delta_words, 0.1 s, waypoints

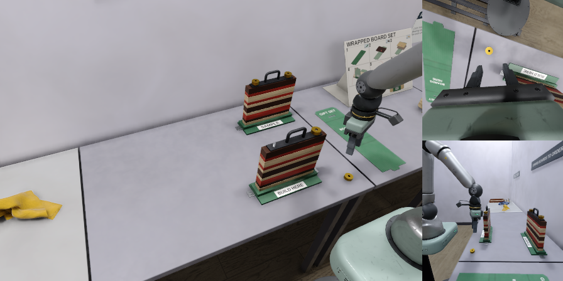R 461 624 646, 9 99 -9, -71 0 -71, 46. Camera 777, 0 68 74, 100 1 0

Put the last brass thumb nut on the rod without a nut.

R right 16 down 38 near 5 tipnear 1 ccw 21 tipright 2
